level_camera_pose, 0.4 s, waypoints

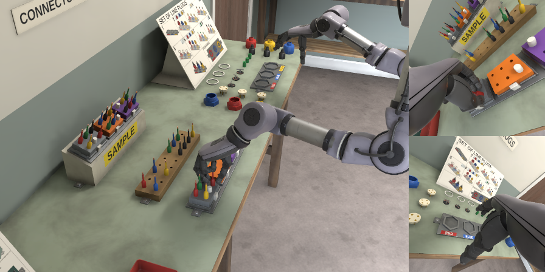R 321 644 1502, -19 97 13, -74 -23 63, 96, tips 15 -12 123, 26 105 124, 5 106 125, -16 106 122, -40 102 103. L 22 736 883, -5 98 -20, 97 0 -26, 15, tips 15 -31 124, 22 -61 125, 5 -62 125, -12 -42 58, -27 -39 53. Base. Camera 786, 0 56 83, 100 0 0
R580661626481597513426477563096t500500500i500500500m500500500r500500500l500500500 L505684471495598480597500474015t500500500i500500500m500500500r500500500l500500500 B500500500

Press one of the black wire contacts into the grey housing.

L505679471495598480597500474016t500500501i501498500m500499500r500501507l500501507
